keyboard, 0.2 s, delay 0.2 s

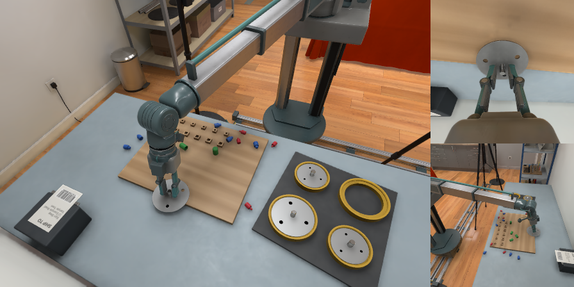R -171 595 356, -6 97 -25, 97 0 -25, 24. Base. Camera 633, -5 75 66, 100 7 0

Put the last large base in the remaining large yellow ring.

> x24
